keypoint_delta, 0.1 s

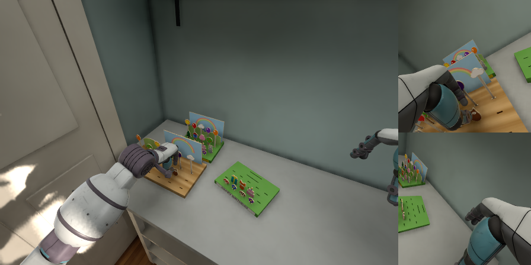R 444 362 305, 0 100 0, 13 0 99, 119, tips 21 -14 152, 30 130 154, 6 130 155. L -114 597 545, 8 97 24, -33 25 -91, 3, tips 21 -41 153, 24 -75 155, 9 -54 93. Base. Head 7 37. Camera 685, 0 61 79, 100 0 0

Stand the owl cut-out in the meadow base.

L500520496505498511502499503t500501500i500499500m500500499 B500500500
